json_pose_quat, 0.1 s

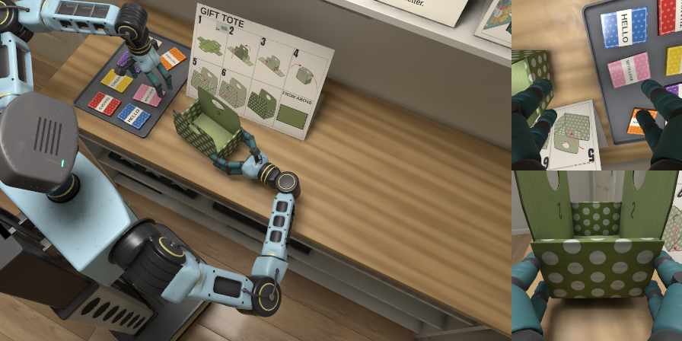R 453 -64 857, -3 98 -18, 100 3 0, 103, tips 19 -58 131, 19 61 131, -19 60 132, -19 -58 132. L 425 210 971, 0 0 -100, -3 100 0, 89, tips 19 53 131, 19 -53 131, -19 -53 131, -19 53 131. Base. Camera 69 -490 1929, 32 27 -91, 66 -75 1
{"right": {"position": [0.453, -0.064, 0.857], "rotation": [0.460, -0.536, -0.549, -0.447], "gripper": 0.103, "thumb": [0.019, -0.058, 0.131], "index": [0.019, 0.061, 0.131], "middle": [-0.019, 0.060, 0.132], "ring": [-0.019, -0.058, 0.132]}, "left": {"position": [0.425, 0.210, 0.971], "rotation": [0.000, 0.013, -1.000, 0.001], "gripper": 0.089, "thumb": [0.019, 0.053, 0.131], "index": [0.019, -0.053, 0.131], "middle": [-0.019, -0.053, 0.131], "ring": [-0.019, 0.053, 0.131]}, "base": [0.000, 0.000, 0.000]}

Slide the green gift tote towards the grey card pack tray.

{"right": {"position": [0.453, -0.066, 0.857], "rotation": [0.461, -0.536, -0.548, -0.447], "gripper": 0.088, "thumb": [0.019, -0.028, 0.134], "index": [0.019, 0.016, 0.132], "middle": [-0.019, 0.016, 0.132], "ring": [-0.019, -0.018, 0.132]}, "left": {"position": [0.425, 0.208, 0.971], "rotation": [0.000, 0.013, -1.000, -0.001], "index": [0.019, -0.052, 0.132]}, "base": [0.000, -0.001, 0.001]}
